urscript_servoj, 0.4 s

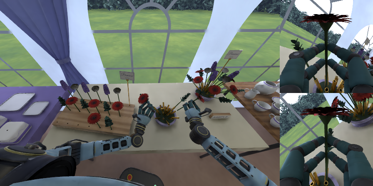R joints 15 48 -49 112 141 49 32, 571 -210 191, 98 0 -18, -10 -83 -55, 2, tips 19 -10 131, 19 9 131, -19 9 131, -19 -9 132. L joints 12 26 -64 96 86 59 54, 499 54 189, 96 -12 26, -24 -84 49, 2, tips 19 9 131, 19 -9 131, -19 -9 131, -19 10 131. Torso joints 740. Base. Camera 131 19 681, 67 17 -72, 24 -97 0
servoj([0.2697, 0.8346, -0.8586, 1.9617, 2.4630, 0.8506, 0.5539]) # right
rq_move(250) # right
set_thumb([0.019, -0.010, 0.131]) # right
set_index([0.019, 0.009, 0.131]) # right
set_middle([-0.019, 0.009, 0.131]) # right
set_ring([-0.019, -0.009, 0.132]) # right
servoj([0.2038, 0.4480, -1.1246, 1.6782, 1.5070, 1.0351, 0.9488]) # left
rq_move(251) # left
set_thumb([0.019, 0.009, 0.131]) # left
set_index([0.019, -0.009, 0.131]) # left
set_middle([-0.019, -0.009, 0.131]) # left
set_ring([-0.019, 0.010, 0.131]) # left
set_torso([0.740])
set_base([0.000, 0.000, 0.0000])

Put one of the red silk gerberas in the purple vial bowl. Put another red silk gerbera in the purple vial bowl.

servoj([0.2566, 0.8054, -0.8661, 1.9405, 2.4048, 0.8497, 0.5828]) # right
rq_move(255) # right
set_thumb([0.019, -0.007, 0.130]) # right
set_index([0.019, 0.004, 0.129]) # right
set_middle([-0.019, 0.004, 0.129]) # right
set_ring([-0.019, -0.004, 0.129]) # right
servoj([0.2086, 0.4263, -1.1329, 1.6392, 1.4912, 1.0423, 0.9682]) # left
rq_move(255) # left
set_thumb([0.019, 0.005, 0.130]) # left
set_index([0.019, -0.004, 0.129]) # left
set_middle([-0.019, -0.005, 0.129]) # left
set_ring([-0.019, 0.005, 0.129]) # left
set_base([0.000, 0.000, -0.0001])
